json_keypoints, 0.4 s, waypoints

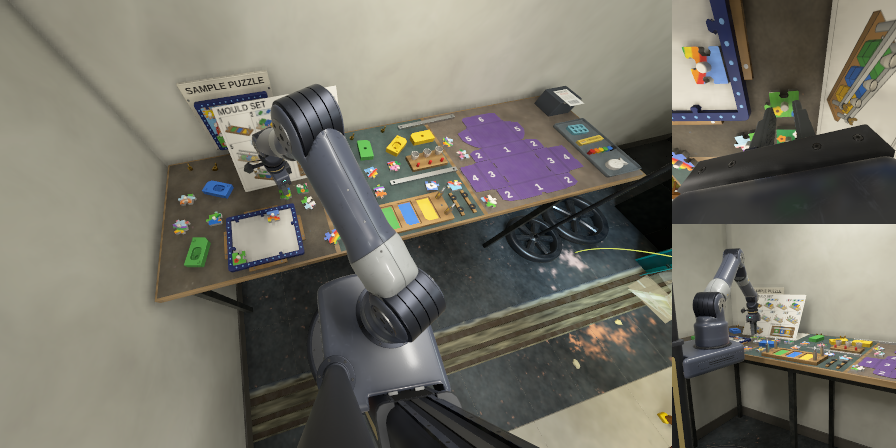R 563 265 40, -1 -1 -100, 92 38 -1, 26. Base. Camera 25 145 732, 46 -7 -89, -15 -99 0
{"arm": {"points": [563.8, 266.5, 160.0, 541.5, 256.5, 40.2, 584.3, 274.4, 39.8]}, "base": [0.0, 0.0, 0.000]}

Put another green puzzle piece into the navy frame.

{"arm": {"points": [564.5, 266.7, 145.7, 542.3, 256.8, 25.9, 585.2, 274.7, 25.5]}}
